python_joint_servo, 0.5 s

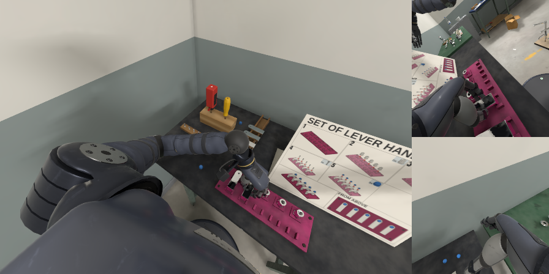R joints 52 62 -13 56 71 -71 36, 617 -614 1127, 38 57 -73, 70 -69 -17, 96, tips 15 -12 123, 21 106 124, 4 106 125, -13 107 122, -28 104 102. L joints 34 29 -54 124 63 -80 -19, 334 1 933, -3 0 -100, 2 100 0, 21, tips 15 -28 124, 23 -63 126, 6 -64 125, -10 -43 56, -22 -42 51. Torso joints 754. Base. Head 35 52. Camera 112 42 1458, 50 35 -79, 57 -82 0
right.servo_j([0.908, 1.087, -0.218, 0.978, 1.247, -1.240, 0.637])
right.gripper.move(0.096)
right.move_thumb(0.015, -0.012, 0.123)
right.move_index(0.021, 0.106, 0.124)
right.move_middle(0.004, 0.106, 0.125)
right.move_ring(-0.013, 0.107, 0.122)
right.move_little(-0.028, 0.104, 0.102)
left.servo_j([0.592, 0.509, -0.947, 2.164, 1.103, -1.390, -0.331])
left.gripper.move(0.021)
left.move_thumb(0.015, -0.028, 0.124)
left.move_index(0.023, -0.063, 0.126)
left.move_middle(0.006, -0.064, 0.125)
left.move_ring(-0.010, -0.043, 0.056)
left.move_little(-0.022, -0.042, 0.051)
torso.move(0.754)
base.move(0.000, 0.000, 0.000)
head.move(0.611, 0.910)

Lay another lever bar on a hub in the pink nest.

right.servo_j([0.907, 1.087, -0.218, 0.980, 1.248, -1.240, 0.638])
left.servo_j([0.587, 0.511, -0.950, 2.162, 1.100, -1.385, -0.337])
left.gripper.move(0.020)
left.move_thumb(0.015, -0.026, 0.124)
left.move_index(0.023, -0.064, 0.126)
left.move_ring(-0.011, -0.042, 0.056)
left.move_little(-0.021, -0.042, 0.051)
